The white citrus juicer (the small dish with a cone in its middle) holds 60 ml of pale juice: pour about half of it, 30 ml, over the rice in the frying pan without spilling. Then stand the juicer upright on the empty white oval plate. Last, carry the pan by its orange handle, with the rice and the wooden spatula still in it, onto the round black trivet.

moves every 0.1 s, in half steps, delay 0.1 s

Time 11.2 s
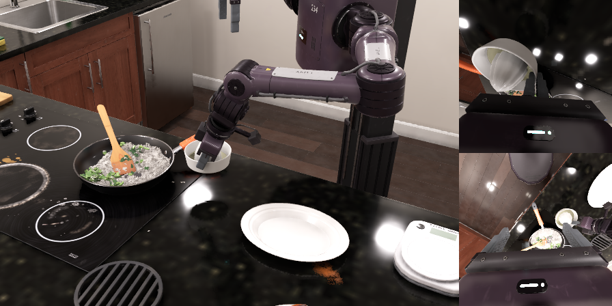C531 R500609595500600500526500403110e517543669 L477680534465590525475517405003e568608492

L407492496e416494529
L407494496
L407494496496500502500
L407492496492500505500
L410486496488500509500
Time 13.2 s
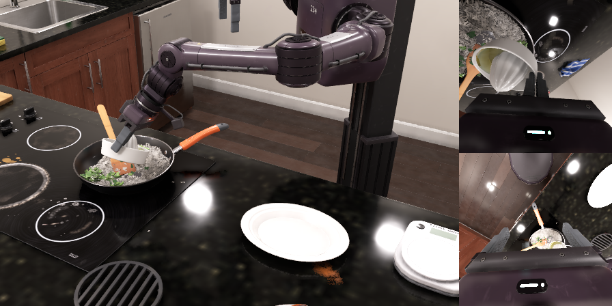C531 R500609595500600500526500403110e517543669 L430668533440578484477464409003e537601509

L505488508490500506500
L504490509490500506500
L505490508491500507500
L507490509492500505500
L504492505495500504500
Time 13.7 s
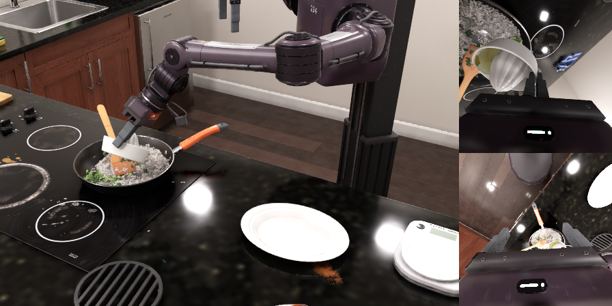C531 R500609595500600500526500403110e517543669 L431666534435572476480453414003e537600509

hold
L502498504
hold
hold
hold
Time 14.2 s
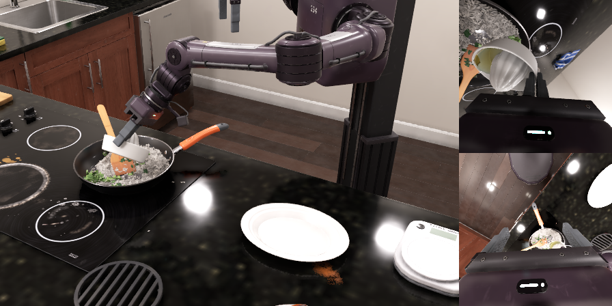C531 R500609595500600500526500403110e517543669 L431665535434571475481452415003e537600509

hold
hold
hold
hold
hold
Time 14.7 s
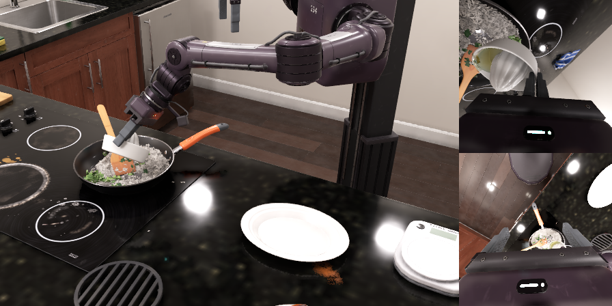C531 R500609595500600500526500403110e517543669 L431665535434571475480452415003e537600509

hold
hold
hold
L500500500506500497500
L499506497511500493500
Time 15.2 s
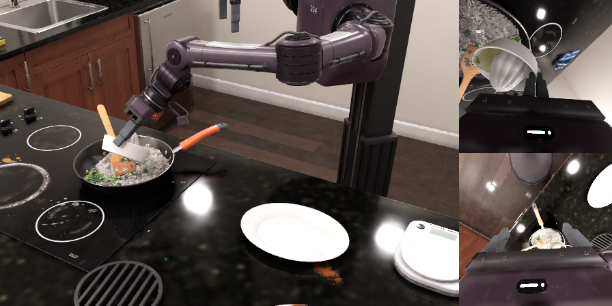C531 R500609595500600500526500403110e517543669 L431665535434571475480452415003e537600509

L499510495518500490500
L497514494522500487500
L498516492522500487500
L498514496522500487500
L498514496522500487500
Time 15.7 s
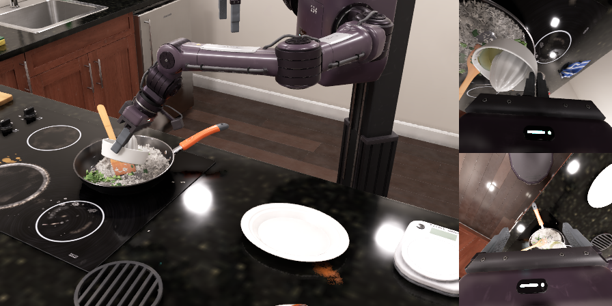C531 R500609595500600500526500403110e517543669 L429670532443582490476471407003e536602509

L499514497522500487500
L501512498519500491500e483504513
L502508501514500492500
L503502502508500495500
hold
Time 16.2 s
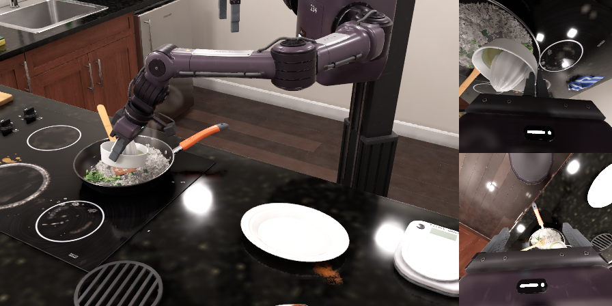C531 R500608595500600500526500403110e517543669 L428674531451587503474489404003e535603511

hold
hold
hold
L501498503
hold
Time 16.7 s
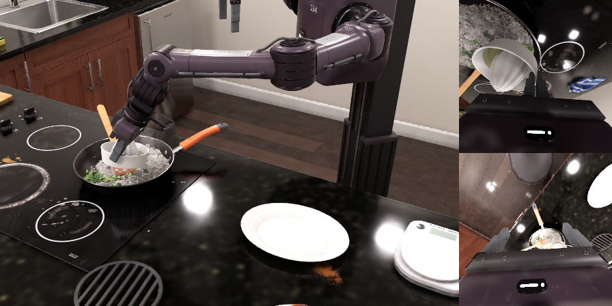C531 R500608595500600500526500403110e517543669 L429674531452588504474490404003e534603511

hold
hold
hold
hold
hold
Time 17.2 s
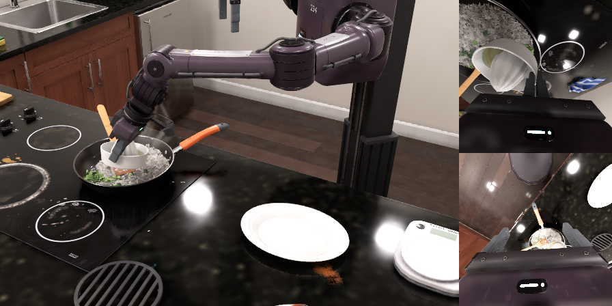C531 R500608595500600500526500403110e517543669 L428674531452588504474490404003e534603511

hold
hold
hold
hold
hold
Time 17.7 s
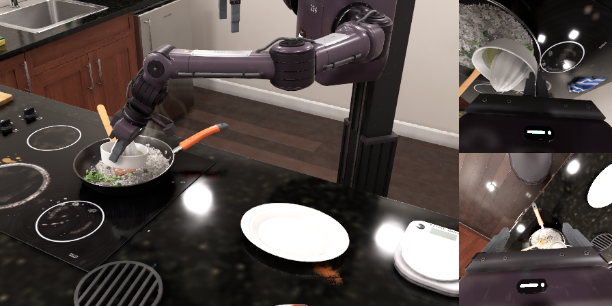C531 R500609595500600500526500403110e517543669 L428674531452588504474490404003e534603511

hold
hold
hold
hold
hold
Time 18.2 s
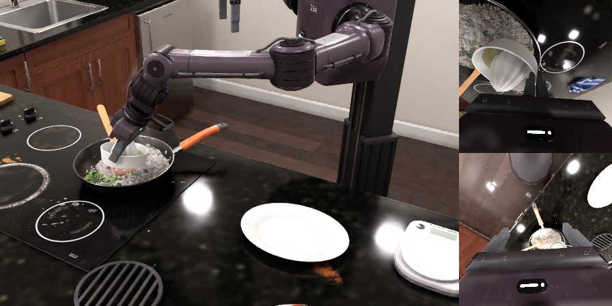C531 R500608595500600500526500403110e517543669 L428674531452588504474490404003e534603511

hold
hold
hold
hold
hold
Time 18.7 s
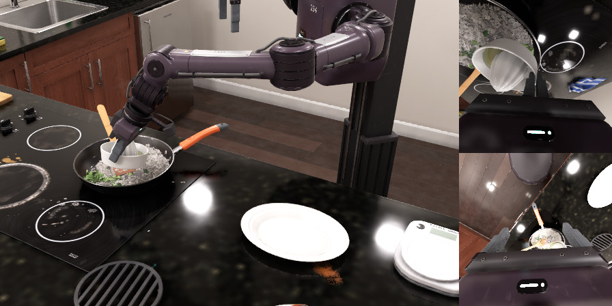C531 R500608595500600500526500403110e517543669 L428674531452588504474490404003e534603511

hold
hold
hold
hold
hold
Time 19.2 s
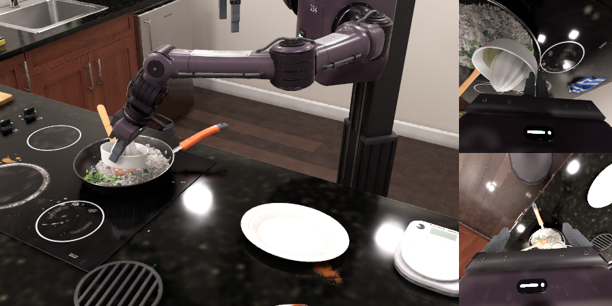C531 R500608595500600500526500403110e517543669 L428674531452588504474490404003e534603511

hold
hold
hold
hold
hold
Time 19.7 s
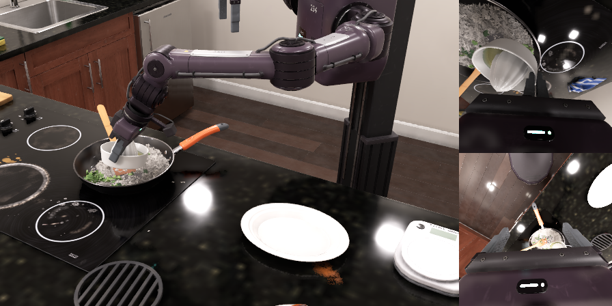C531 R500608595500600500526500403110e517543669 L428674531452588504474490404003e534603511

hold
hold
hold
hold
hold
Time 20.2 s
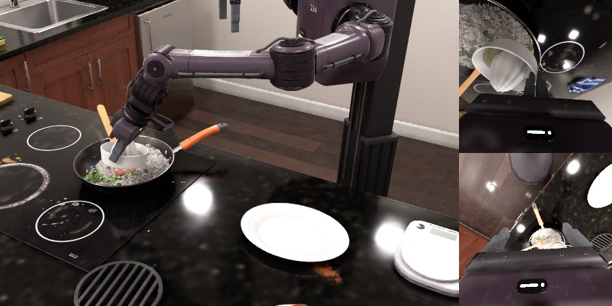C531 R500608595500600500526500403110e517543669 L428674531452588504474490404003e534603511

hold
hold
hold
hold
hold
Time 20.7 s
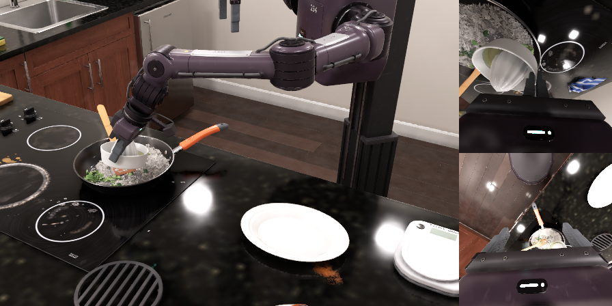C531 R500608595500600500526500403110e517543669 L428674531452588504474490404003e534603511

hold
hold
hold
hold
hold
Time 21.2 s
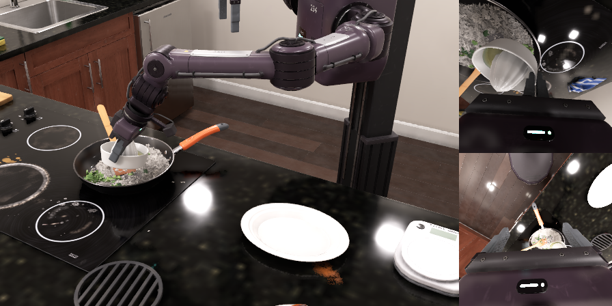C531 R500608595500600500526500403110e517543669 L428674531452588504474490404003e534603511

hold
hold
hold
hold
hold
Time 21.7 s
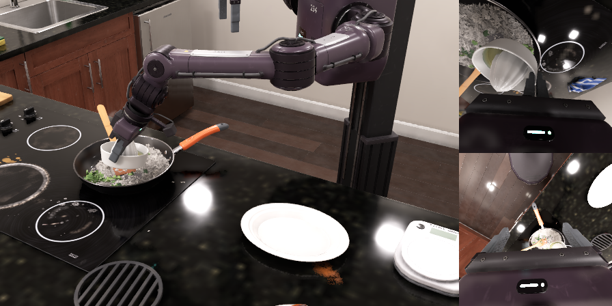C531 R500608595500600500526500403110e517543669 L428674531452588504474490404003e534603511

hold
hold
hold
hold
hold
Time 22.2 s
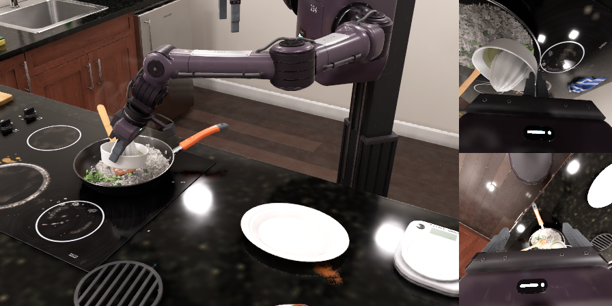C531 R500608595500600500526500403110e517543669 L428674531452588504474490404003e534603511

hold
hold
hold
hold
hold
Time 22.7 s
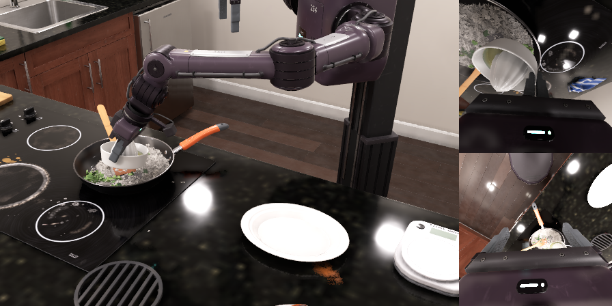C531 R500608595500600500526500403110e517543669 L428674531452588504474490404003e534603511

hold
hold
hold
hold
hold
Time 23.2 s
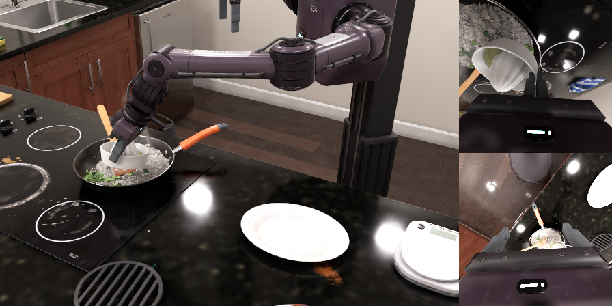C531 R500608595500600500526500403110e517543669 L428674531452588504474490404003e534603511

hold
hold
hold
hold
hold
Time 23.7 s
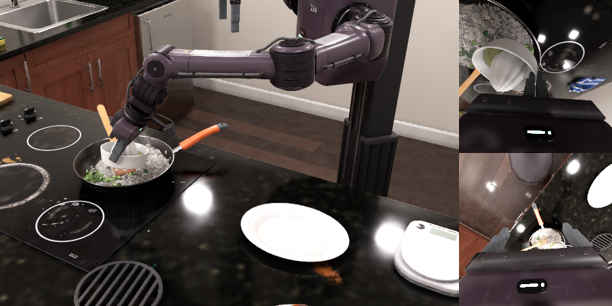C531 R500608595500600500526500403110e517543669 L428674531452588504474490404003e534603511

hold
hold
L516496496
L529494489503498499500
L546494481505496499500
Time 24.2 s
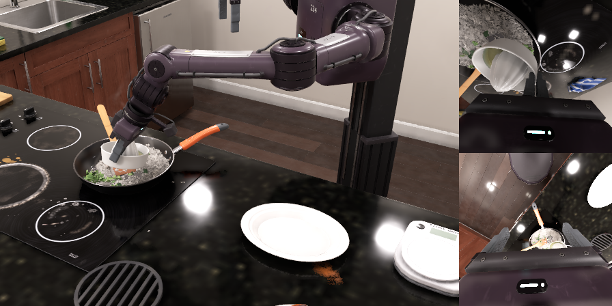C531 R500609595500600500526500403110e517543669 L430674530452588504474490404003e537603509

L562496474506494497500
L576498466510492494500
L586502460514490492500
L591506461517490491500
L591506461517490491500e572502464
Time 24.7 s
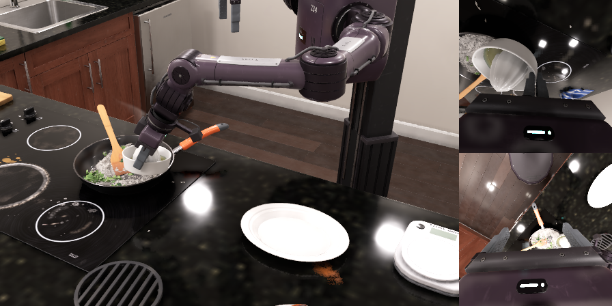C531 R500608595500600500526500403110e517543669 L449674520455589509481500402003e555605497

L592506462517488491500e575500468
L592504462516488493500e579504472
L592504462513488494500e581504480
L592502462511486497500e586502488
L594498463508486498500
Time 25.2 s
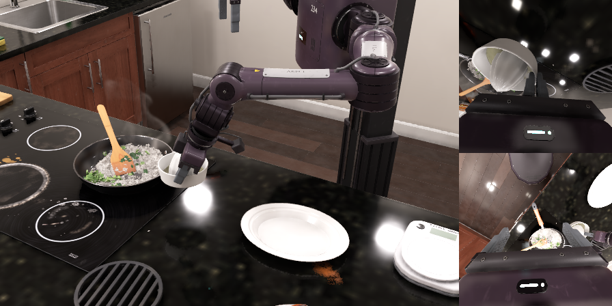C531 R500609595500600500526500403110e517543669 L475677509460590516493515401003e580606490

L594498463504486498500
L594500463501486498500
L592498462500486500500
L592500462500486500500
L594504463500486500500
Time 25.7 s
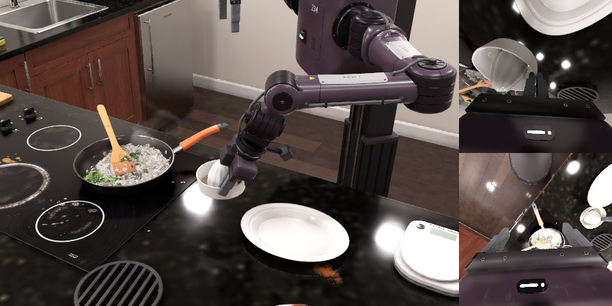C531 R500609595500600500526500403110e517543669 L498677499458590513506517402003e601606491

L593508464500486500500
L593512464502486501500
L592520466502486501500e575502537
L589526467500488500500
L580538471500490500500
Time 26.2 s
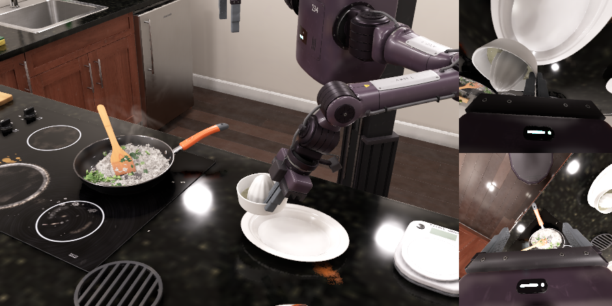C531 R500608595500600500526500403110e517543669 L526682487456590507520517404003e629605502

L569548473500490500500
L549550480
L529546489
L515536495
L507524500
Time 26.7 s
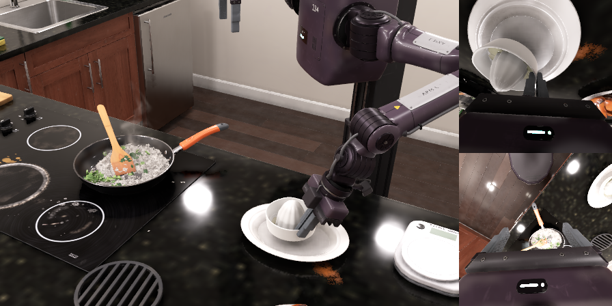C531 R500609595500600500526500403110e517543669 L540695481456590504525517405003e634603506

L503514502e496508495
L502510504
hold
hold
hold
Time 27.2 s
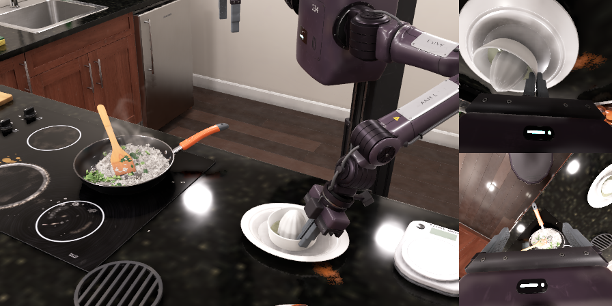C531 R500608595500600500526500403110e517543669 L541699480456590504525517405003e634604505

hold
hold
hold
L501496503
hold
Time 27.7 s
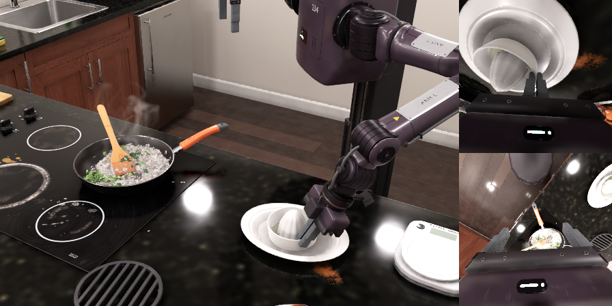C531 R500609595500600500526500403110e517543669 L541699480456590504525517405003e634604505

hold
hold
hold
hold
hold
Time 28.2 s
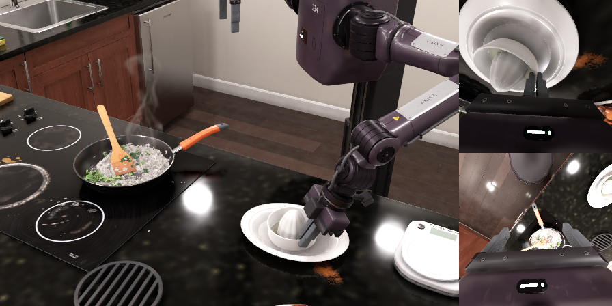C531 R500609595500600500526500403110e517543669 L541699480456590504525517405003e634604505

hold
hold
hold
hold
hold
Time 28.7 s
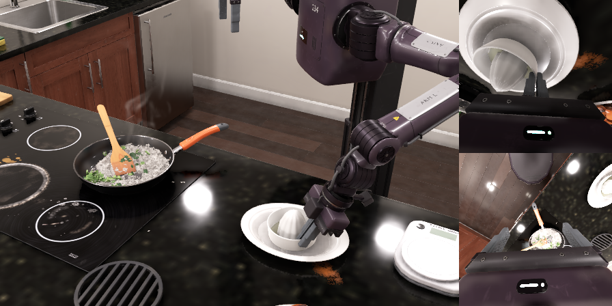C531 R500609595500600500526500403110e517543669 L541699480456590504525517405003e634604505

hold
hold
hold
hold
hold
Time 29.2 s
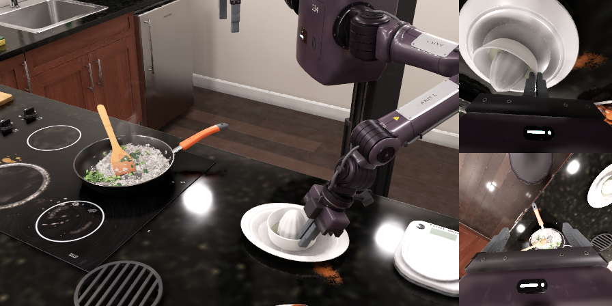C531 R500609595500600500526500403110e517543669 L541699480456590504525517405003e634604505

hold
hold
hold
hold
hold
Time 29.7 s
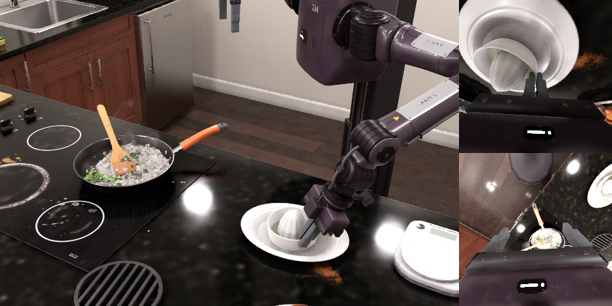C531 R500609595500600500526500403110e517543669 L541699480456590504525517405003e634604505

hold
hold
hold
hold
hold
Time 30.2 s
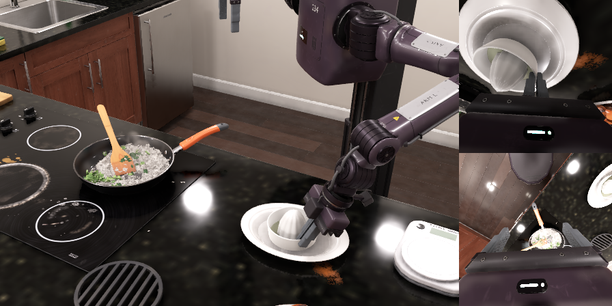C531 R500609595500600500526500403110e517543669 L541699480456590504525517405003e634604505

hold
hold
hold
hold
hold
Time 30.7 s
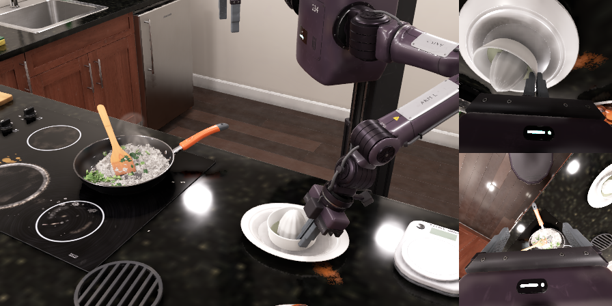C531 R500609595500600500526500403110e517543669 L541699480456590504525517405003e634604505

hold
hold
hold
L501498503500500500512
hold
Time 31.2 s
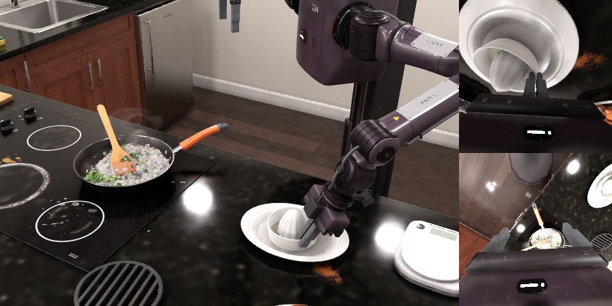C531 R500609595500600500526500403110e517543669 L541699480456590504525517405003e633604505

hold
hold
hold
L502486501
L504468498
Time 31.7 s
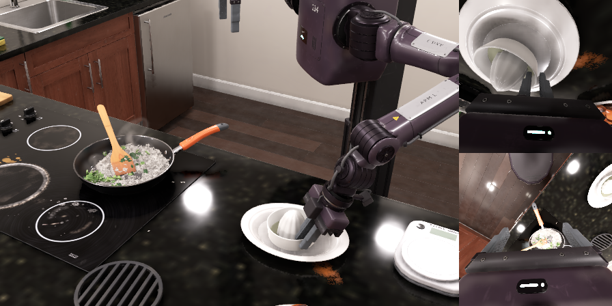C531 R500609595500600500526500403110e517543669 L541698480457590504525517405015e634604505

L506446494
L505430491
L503430495499508502500
L500438500498518503505e506500501
L496454511494532506500e500500500
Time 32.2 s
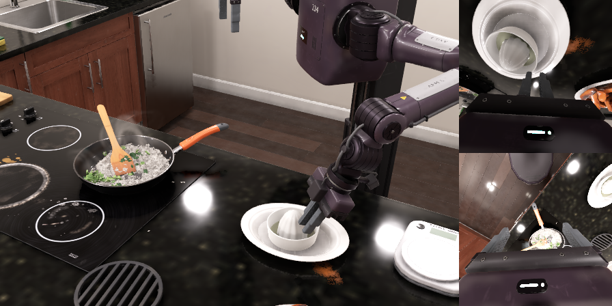C531 R500608595500600500526500403110e517543669 L541684478456590505523517404015e637603508

L488472525492548509516e495498492
L482484538490556513500
L478486545488556516522
L478488550487554518500
L476488553486554520514
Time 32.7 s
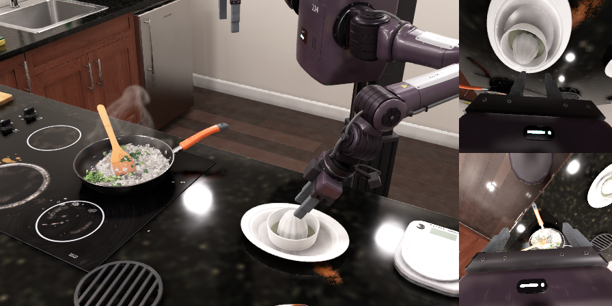C531 R500609595500600500526500403110e517543669 L537676487452585520473507404044e636602507

L475488555488554521500
L474490556487552522514e488506493
L471492557486552524500
L472492560486552527513
L472492560485550529500
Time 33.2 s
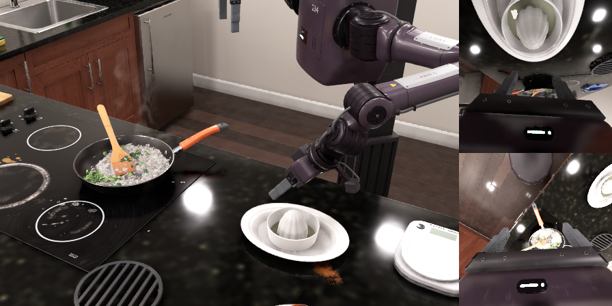C531 R500608595500600500526500403110e517543669 L528674502448578535430485430078e633602505

L471492562484548530510
L471492562485546533500
L471492562484546535509
L471494562484544535500
L470496563483542536505e478510487
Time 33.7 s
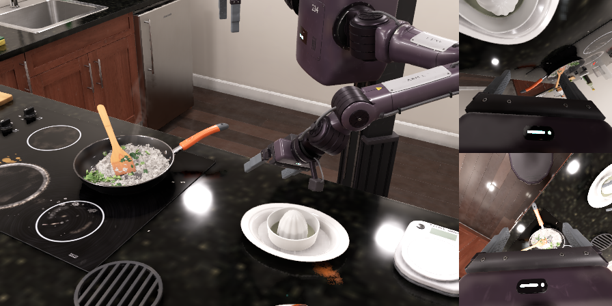C531 R500608595500600500526500403110e517543669 L520672518445568548417453472104e629602502

L470496563482540538500
L470494563484540539500
L470496566483540541500
L469498565482536543500
L469500565484534544500
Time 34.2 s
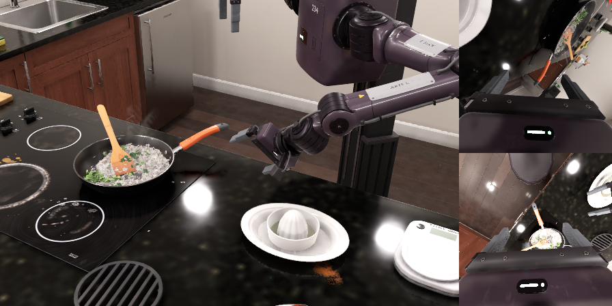C531 R500608595500600500526500403110e517543669 L511672536443556560438423512109e622604498

L469500565483534545500
L470500563482532547500
L470502563482530547500
L469504565482528547500
L469504565482526550500
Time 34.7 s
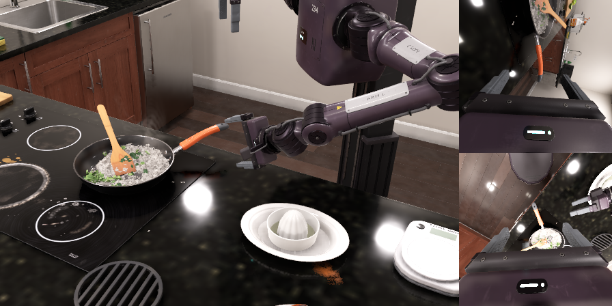C531 R500608595500600500526500403110e517543669 L501673553442541570484410540109e608607492

L470506563482524550500
L470510563481522552500
L470516563481520552500e422528494
L471518562481518552500e419528499
L472524555484514546500
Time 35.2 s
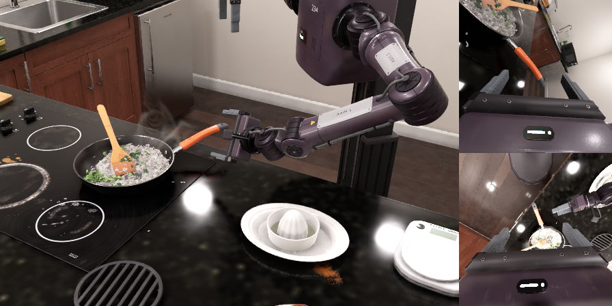C531 R500608595500600500526500403110e517543669 L492676570442526577536424553109e588614490

L477534551489510535500
L486536536492506521500
L493534519
L499522509
hold
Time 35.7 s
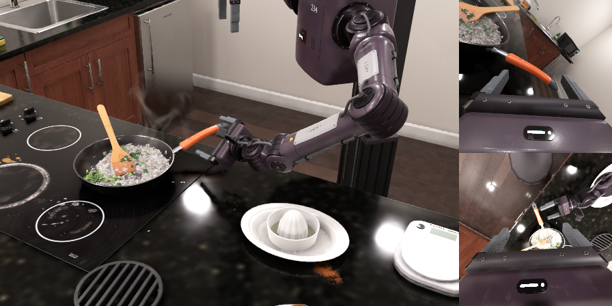C531 R500609595500600500526500403110e517543669 L487685580442519580556439555109e576622492

hold
hold
L494500515500498500500
L485504529500496500500
L480506534
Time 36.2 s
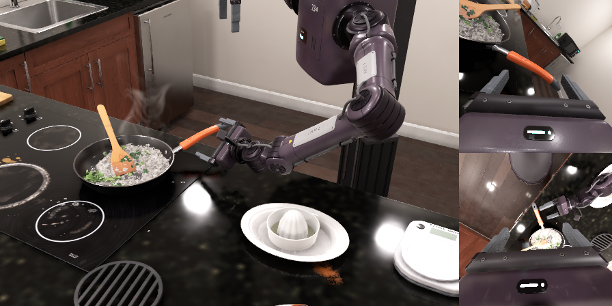C531 R500608595500600500526500403110e517543669 L486686582441518579556438556109e573623493

L477508535500498500500
L478508533
L481506533500498500500
L481506528
L484506523499500502476e470508512
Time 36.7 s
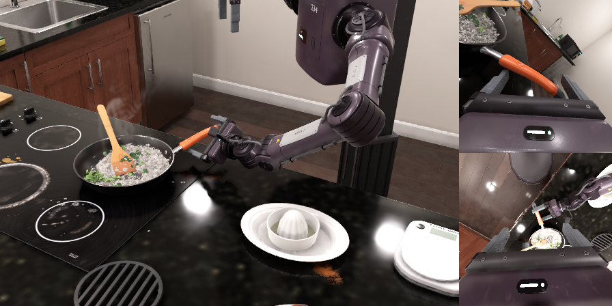C531 R500609595500600500526500403110e517543669 L479688591440518578554438557109e565628497

L492502514496500507500
L499496506493500512500
L503496502495500509500
hold
L501490503503498506500
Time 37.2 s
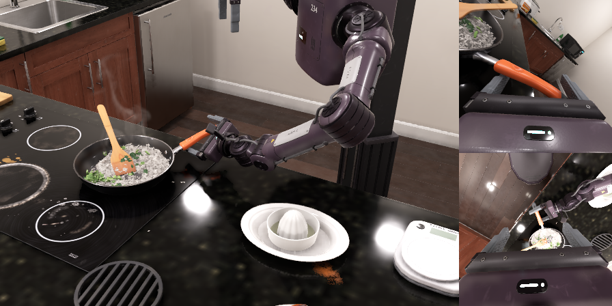C531 R500609595500600500526500403110e517543669 L478689593439518577558443559099e563629497

L496478502506496513500
L496474502506494517500
L498472503505494519500
L501472503504496521500
L501470503503496523500
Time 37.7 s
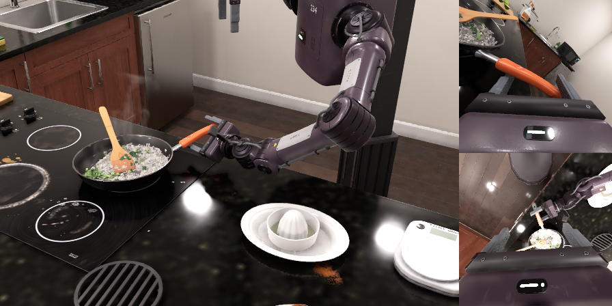C531 R500609595500600500526500403110e517543669 L477686592435509575557440556088e564632498

L499466502501496522500
L501466503499496521500
L501466503
L502470501
L502478501
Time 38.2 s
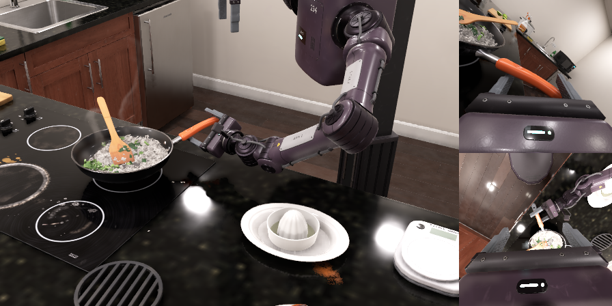C531 R500608595500600500526500403110e517543669 L477679592432501573558440555088e566632497

hold
hold
hold
hold
hold
